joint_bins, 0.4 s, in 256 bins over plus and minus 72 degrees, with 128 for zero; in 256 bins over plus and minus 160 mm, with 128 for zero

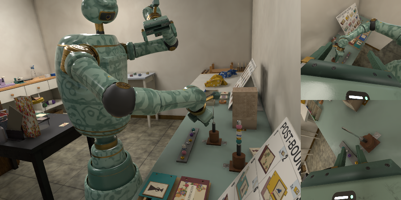R joints 72 45 -85 96 -97 46 -10, 518 -92 883, 18 68 -71, 65 -62 -43, 31. L joints 99 23 -54 126 -123 85 -1, 364 -66 1251, 26 -79 -56, -96 -22 -15, 110. Torso joints 318. Base. Camera 483 -941 1232, -21 94 -27, 98 18 -11

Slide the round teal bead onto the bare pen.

139 110 112 135 88 139 154 71 128 128 128 128 128 128 128 255 128 128 128 128
